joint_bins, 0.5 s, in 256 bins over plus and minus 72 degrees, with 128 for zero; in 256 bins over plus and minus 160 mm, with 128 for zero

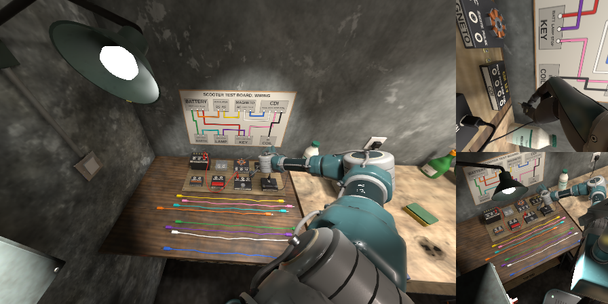R joints 13 80 -45 91 5 -63 57, 427 -646 123, -20 -72 -67, 92 -37 12, 0, tips 19 36 124, 16 56 126, 6 45 63, -10 43 56, -22 42 51. Torso joints 838. Base. Camera 118 -60 717, 58 -47 -66, -63 -77 0

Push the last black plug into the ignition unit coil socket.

130 124 128 122 127 129 125 0 127 128 129 128 128 128 128 128 128 128 128 128 128 128 128 128 128 128 128
